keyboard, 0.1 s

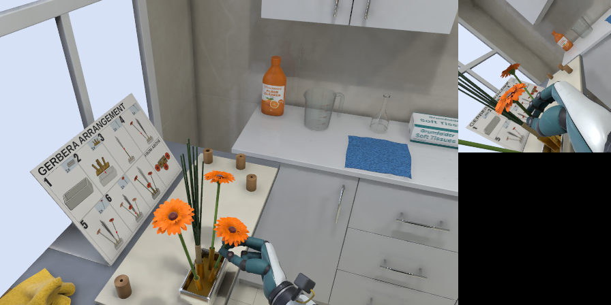R -7 608 526, -95 -2 32, 33 -6 94, 1, tips 15 38 125, 24 55 125, 6 54 125, -10 43 56, -22 41 51. Base. Camera 759, 0 57 82, 100 0 0

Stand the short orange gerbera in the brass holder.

> a1 f2 x1
